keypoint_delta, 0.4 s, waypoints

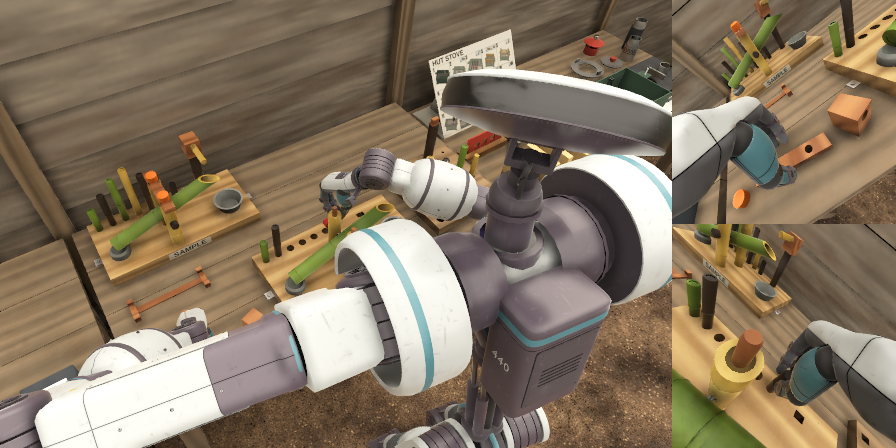R 13 1103 1000, 0 100 0, -75 0 66, 11, tips 22 41 153, 31 73 154, 5 72 154. L -314 1158 597, 0 100 1, 45 1 -89, 46, tips 21 -24 154, 30 -91 155, 6 -91 155. Base. Camera 1985, 1 76 65, 100 -1 0

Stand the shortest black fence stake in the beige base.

R500515500492501508508500493t503514496i499491497m501495498 L500500500502501496498501504t500500499i500501500m500500500
